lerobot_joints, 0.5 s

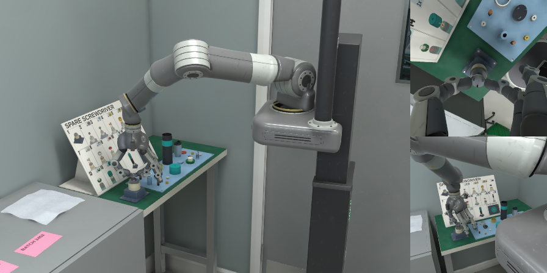R joints -51 72 -58 100 58 64 100, 612 90 84, 3 -1 -100, -92 -39 -2, 23, tips 0 -25 158, 30 95 176, 0 21 160, -30 95 177. Torso joints 852. Base. Camera -199 1776 899, 29 -90 -34, -95 -30 0
{"j1.pos": -51.4, "j2.pos": 72.4, "j3.pos": -57.8, "j4.pos": 99.8, "j5.pos": 58.5, "j6.pos": 64.3, "j7.pos": 100.2, "grip.pos": 15, "thumb_x.pos": 0.0, "thumb_y.pos": -25.3, "thumb_z.pos": 158.0, "index_x.pos": 30.3, "index_y.pos": 95.2, "index_z.pos": 176.1, "middle_x.pos": 0.0, "middle_y.pos": 21.3, "middle_z.pos": 159.7, "ring_x.pos": -30.3, "ring_y.pos": 94.5, "ring_z.pos": 176.7, "t1.pos": 852.1, "forward.pos": 0.0, "left.pos": 0.0, "turn_left.pos": 0.0}

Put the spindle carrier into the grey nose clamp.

{"j1.pos": -51.0, "j2.pos": 73.5, "j3.pos": -57.0, "j4.pos": 99.3, "j5.pos": 59.8, "j6.pos": 63.4, "j7.pos": 100.2, "grip.pos": 6, "thumb_x.pos": 0.0, "thumb_y.pos": -20.5, "thumb_z.pos": 155.9, "index_x.pos": 30.3, "index_y.pos": 95.9, "index_z.pos": 175.9, "middle_x.pos": 0.0, "middle_y.pos": 14.8, "middle_z.pos": 157.2, "ring_x.pos": -30.3, "ring_y.pos": 94.4, "ring_z.pos": 176.7, "t1.pos": 852.1, "forward.pos": -0.1, "left.pos": 0.0, "turn_left.pos": 0.0}
